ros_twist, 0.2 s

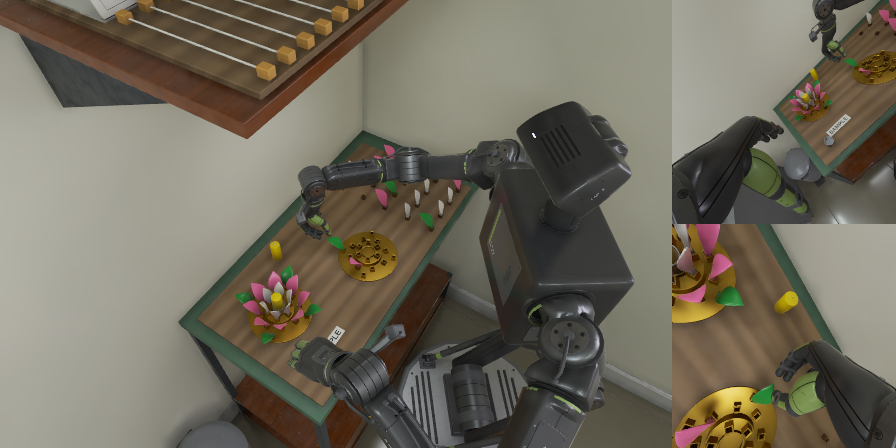R 492 -307 91, -53 8 -85, 80 -28 -53, 19, tips 15 30 125, 24 64 125, 7 64 125, -10 41 65, -22 39 59. L 461 202 310, 0 0 -100, -70 72 0, 96, tips 15 12 123, 21 -106 124, 4 -106 125, -13 -107 122, -28 -104 102. Base. Camera 409 547 1192, 3 -63 -78, -100 0 -4

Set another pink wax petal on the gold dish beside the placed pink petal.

right_twist: {linear: {x: -0.001, y: -0.001, z: 0.173}, angular: {x: 0.00, y: 0.00, z: 0.00}}
right_gripper: {position: 0.019}
right_thumb: {thumb_x: 0.000, thumb_y: 0.000, thumb_z: 0.000}
right_index: {index_x: 0.000, index_y: 0.000, index_z: 0.000}
right_middle: {middle_x: 0.000, middle_y: 0.000, middle_z: 0.000}
right_ring: {ring_x: 0.000, ring_y: -0.005, ring_z: 0.004}
right_little: {little_x: 0.000, little_y: 0.000, little_z: 0.000}
left_twist: {linear: {x: -0.002, y: 0.000, z: 0.001}, angular: {x: 0.00, y: 0.00, z: 0.00}}
left_gripper: {position: 0.096}
left_thumb: {thumb_x: 0.000, thumb_y: 0.000, thumb_z: 0.000}
left_index: {index_x: 0.000, index_y: 0.000, index_z: 0.000}
left_middle: {middle_x: 0.000, middle_y: 0.000, middle_z: 0.000}
left_ring: {ring_x: 0.000, ring_y: 0.000, ring_z: 0.000}
left_little: {little_x: 0.000, little_y: 0.000, little_z: 0.000}
cmd_vel: {linear: {x: 0.000, y: 0.000}, angular: {z: 0.00}}
